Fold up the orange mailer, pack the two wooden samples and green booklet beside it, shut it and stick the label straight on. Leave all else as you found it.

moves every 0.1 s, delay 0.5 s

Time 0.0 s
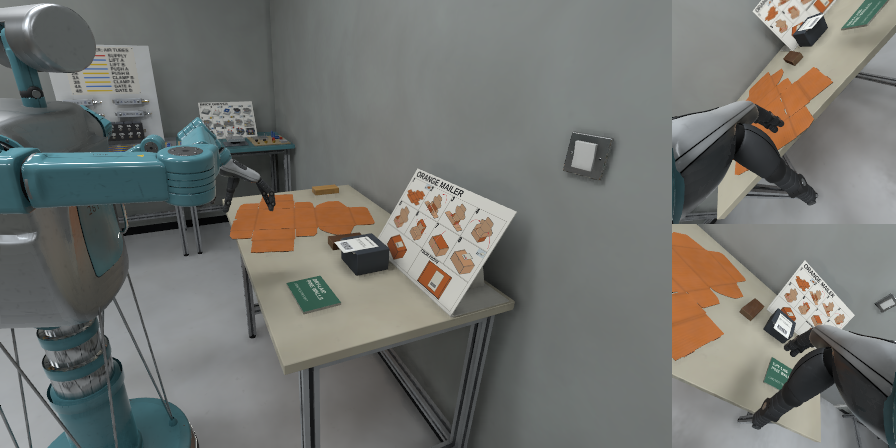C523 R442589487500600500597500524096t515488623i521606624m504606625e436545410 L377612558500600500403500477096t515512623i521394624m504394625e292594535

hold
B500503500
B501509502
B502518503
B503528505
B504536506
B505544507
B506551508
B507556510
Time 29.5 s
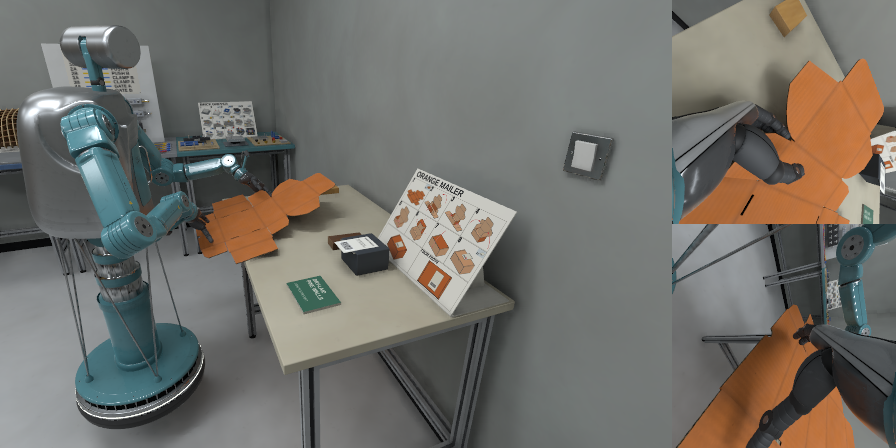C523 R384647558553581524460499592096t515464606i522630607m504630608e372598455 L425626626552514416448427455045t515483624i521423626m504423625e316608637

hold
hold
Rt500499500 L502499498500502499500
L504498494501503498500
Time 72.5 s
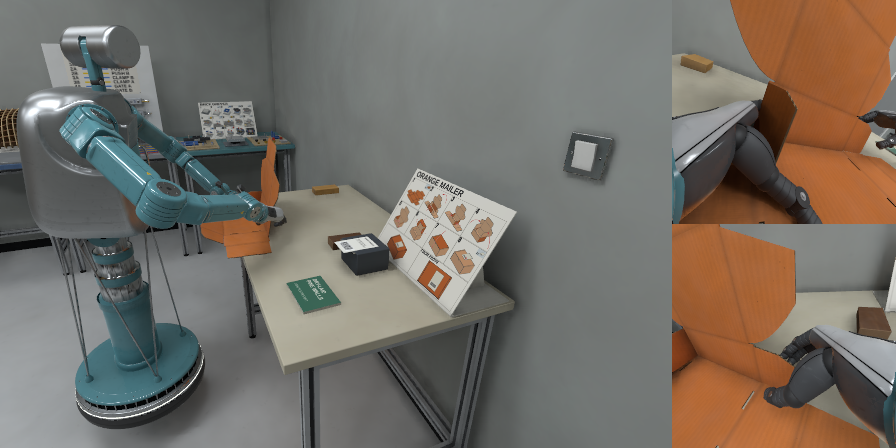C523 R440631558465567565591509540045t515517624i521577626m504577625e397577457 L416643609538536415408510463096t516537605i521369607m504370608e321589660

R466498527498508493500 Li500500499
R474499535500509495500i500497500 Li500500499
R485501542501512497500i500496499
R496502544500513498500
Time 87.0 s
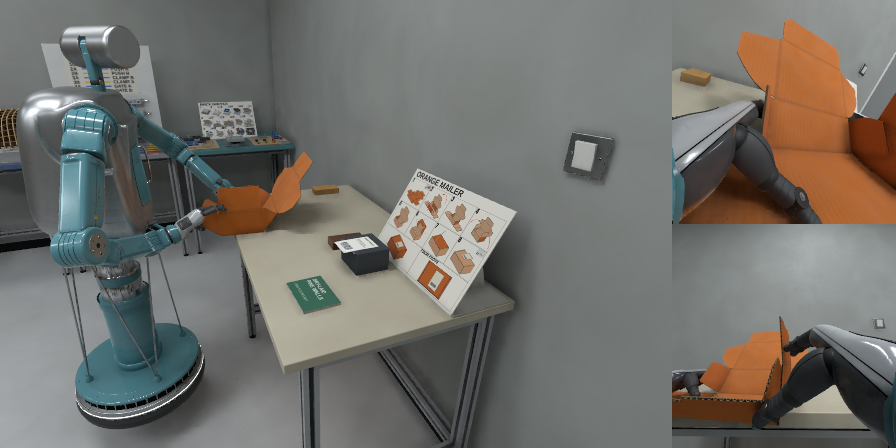C523 R392626555542532585569428494096t515487623i521604625m504606625e348602451 L416641614537540416407517468096t515537606i521371607m504370608e322586663

Ri501500500 Li501502502m500517506
Li501500500m500515505
Ri501500500 Lm500514505
Lt486495502i501501500m500513504
R501501500i500499500 Lt487496501i502501500m500513503
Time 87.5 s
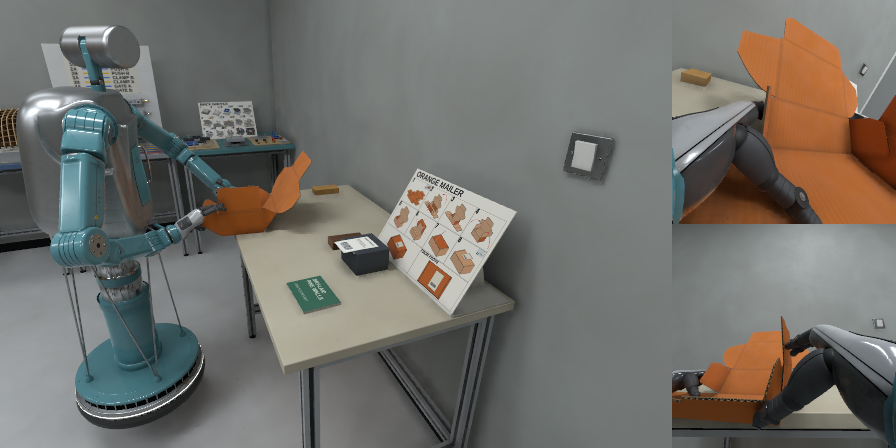C523 R392626555542532585569428494096t515488623i521609623m504606625e348603451 L416641614537540416407517467096t515537606i522374612m504377615e321586663

hold
Rt500501500
Ri500501500
hold
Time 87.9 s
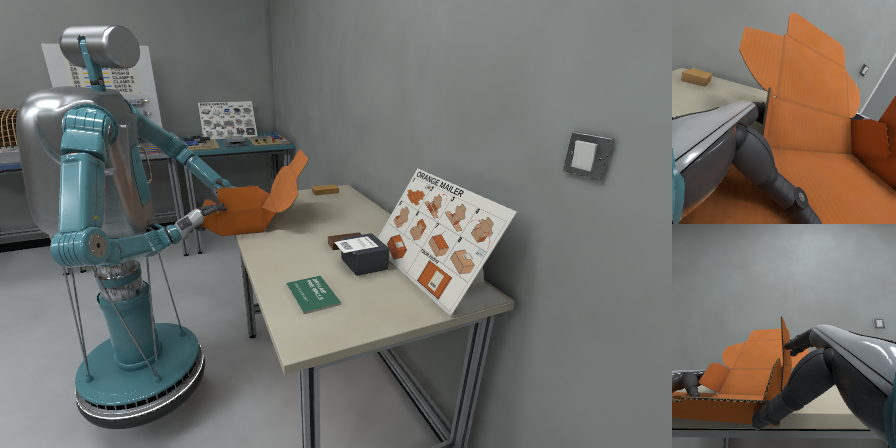C523 R392626555542532585569428494096t515487623i522608623m504606625e348603451 L416641614537540416407517468096t514536607i522373611m504396621e321585663

Ri500502499
hold
hold
L501505499505499494500
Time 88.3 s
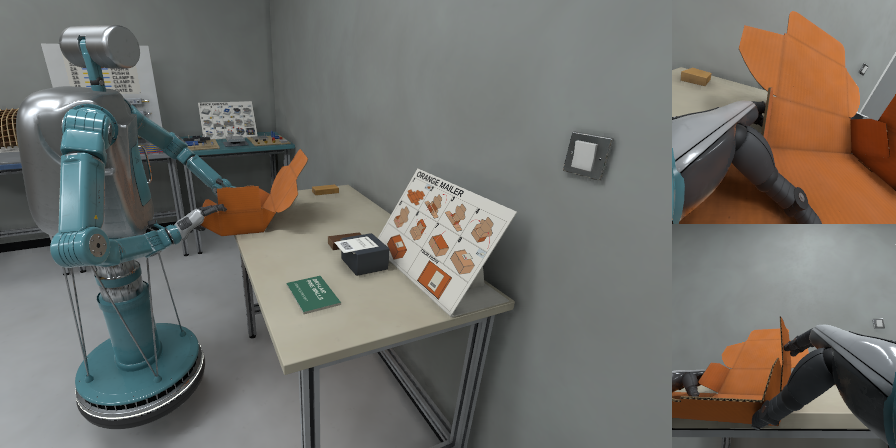C523 R392626555542532585569428494096t515488623i521605625m504606625e349602451 L416641614536541416407517468096t514536607i523374611m504406624e322585663

L500503499507498493500
L499502500509497492500
Ri500499500 L499501500510497491500
Ri500499501 L499501500510497491500
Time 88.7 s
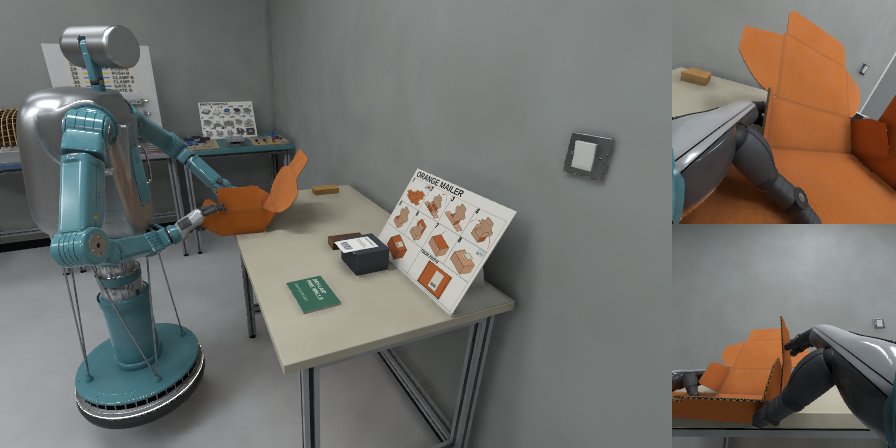C523 R392626555542532585569428494096t515488623i521607624m504606625e349602451 L416641614536540416407517468096t514536607i523374611m504406624e322585663

L499503500508497492500
L500504500
Ri501498500
hold
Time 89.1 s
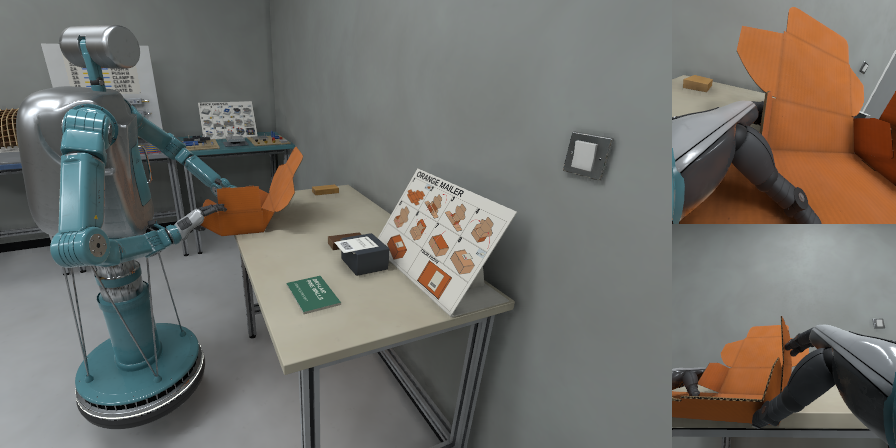C523 R392626555542532585569428494096t515488623i521607623m504606625e348602451 L416640615541546421409524467096t514536607i523374611m504406624e317587663

hold
Li501502502m500509502
Ri500496501 Li499507506m500513502
Rt500499500i500494502 Lm500512501
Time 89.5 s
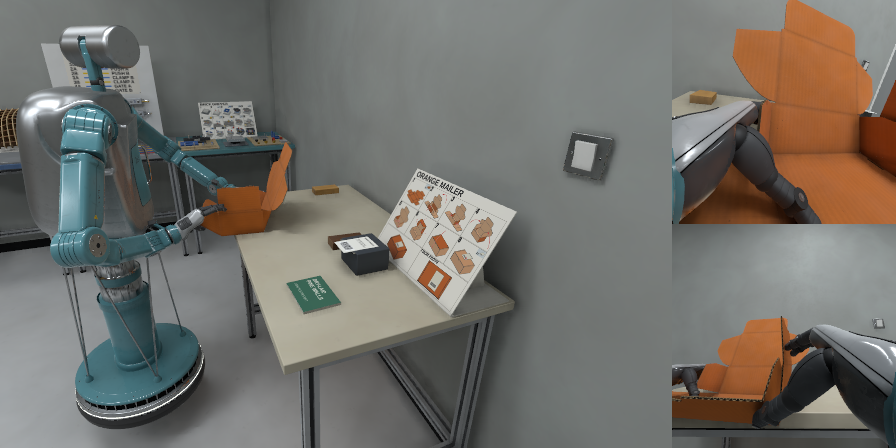C523 R392626555542532585569428494096t515488623i521606624m504606625e349602451 L415639615544549425410528466096t514536607i523374611m504406624e314589662

Ri500492503 Li500505504m500514500
Ri500491502 Li501500500m500516498
Ri500493502 Li501498499m501517497
Ri500495501 Li500502501m501518495
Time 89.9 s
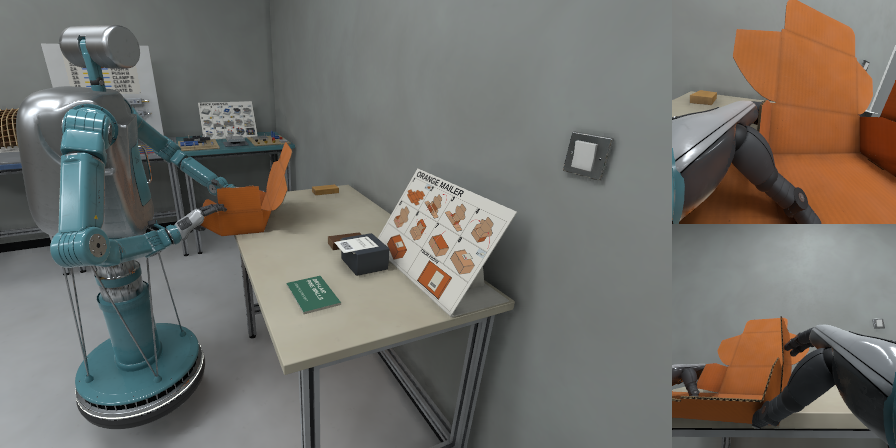C523 R392626555542532585569428494096t515488623i521605624m504606625e349602451 L415639615544549425410528466096t514536607i523375613m504413625e314589662

Ri500496501 L499508500502500496500m501515495
hold
Lm499495500
Lm499492500
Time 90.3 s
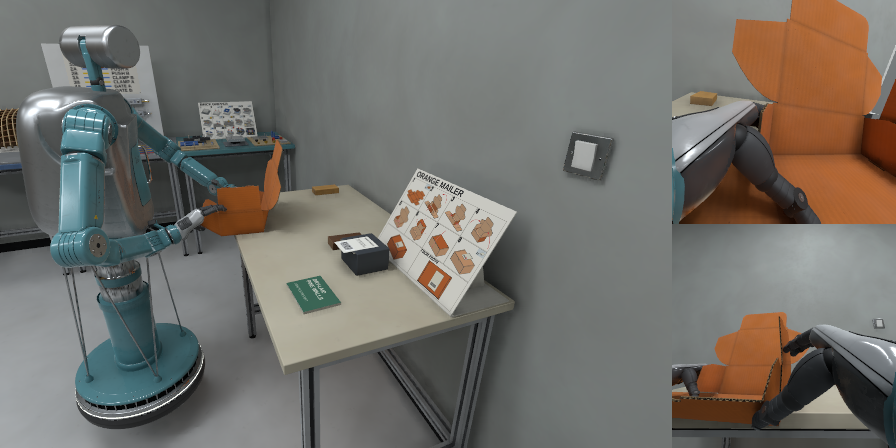C523 R392626555542532585569428494096t515487623i521597626m504606625e349602451 L416638615544549425411529466096t514536607i523378616m504422626e314589662

Ri500498500 Lm498490500
hold
Li500501501m500500501
Ri500497501 Li499508504m501505500
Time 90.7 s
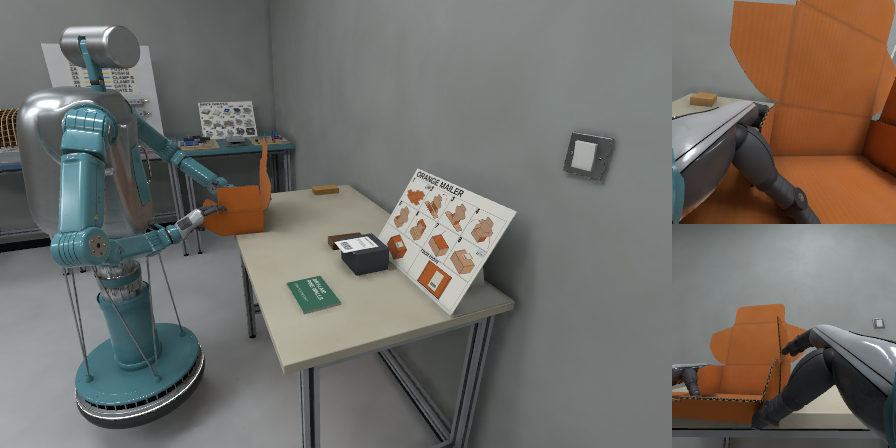C523 R392626555542532585569428494096t515487623i521596627m504606625e349602451 L416638615545548425411529466096t514536607i522381617m504423625e314590662

Li499519507m501506500
Li500517506
Ri500499500 Li501507503m501505500
Ri501500500 Lt487497500i502496499
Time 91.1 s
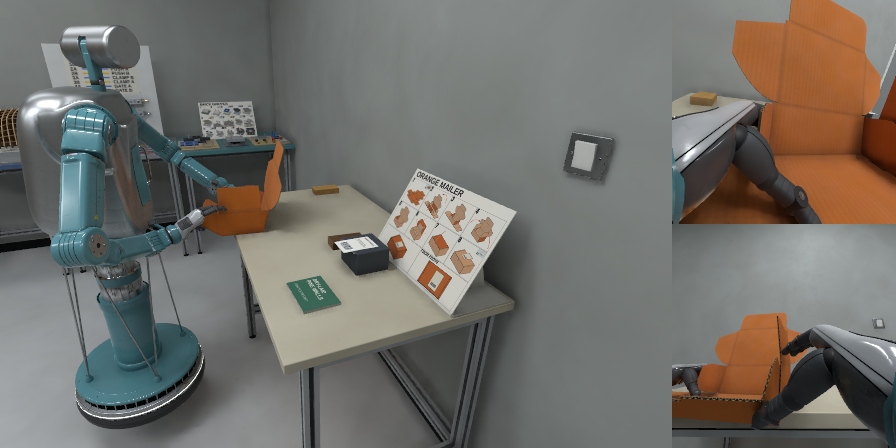C523 R392626555542532585569428494096t515487623i521595626m504606625e349602451 L416638615545549425411529466096t514536607i522381617m503414625e314590662

Ri501501500 Lt488498500i502494498
Lt489498500
Ri500501500 Lt487496501i499511503m500503499
hold
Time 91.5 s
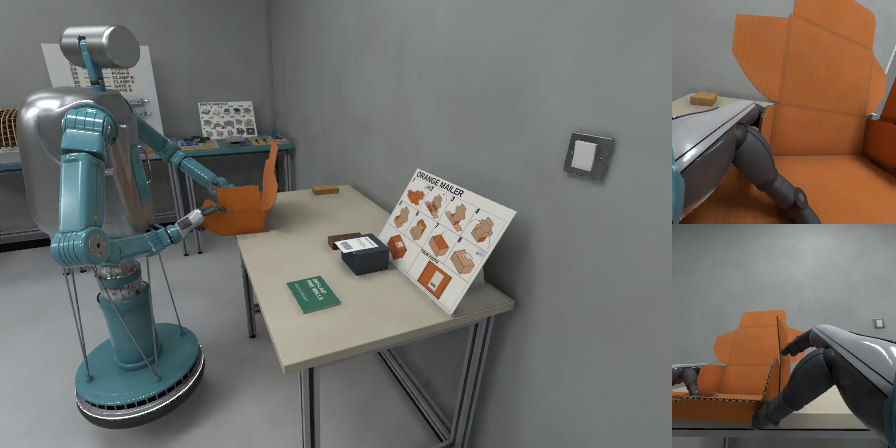C523 R392626555542532585569428494096t515487623i521594627m504606625e349602451 L416638615545548425411529466096t514536607i521396623m504420625e314590662

Ri500501499
Ri500502499 Li500502501m500499500
Li501499500
Ri500501500 Lt486497501m499498501
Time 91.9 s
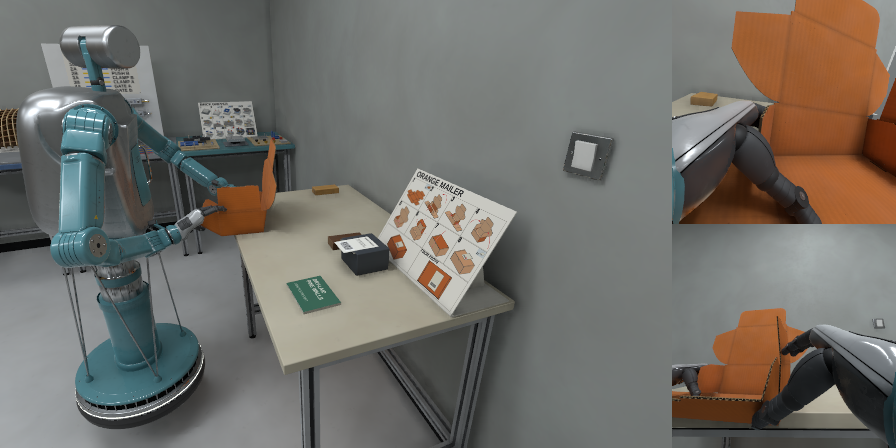C523 R392626555542532585569428494096t515487623i521596627m504606625e349602451 L416639615545548425411530466096t515536607i523392622m504421626e314590662

Ri500499500 Lm499500501
Lt487498500
Lm500501499
hold
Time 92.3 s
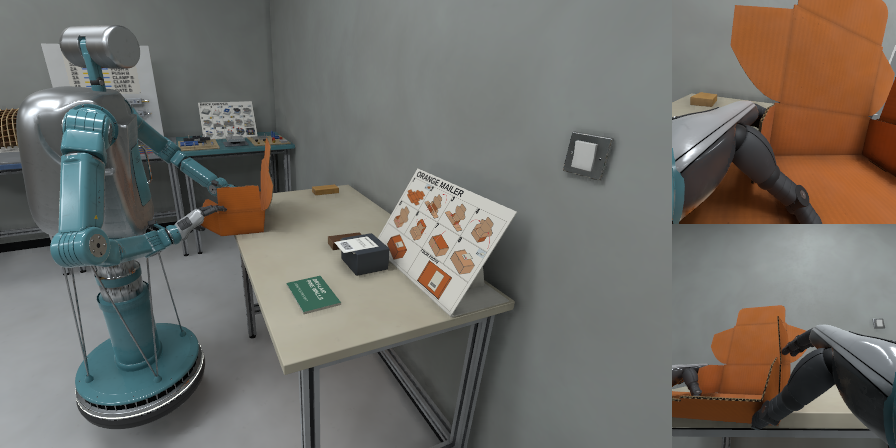C523 R392626555542532585569428494096t515487623i521597626m504606625e349602451 L416639615545548425411530466096t515535607i522398624m504420626e314590662

hold
Ri500499501
Ri500498501
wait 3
Ri501499500
hold
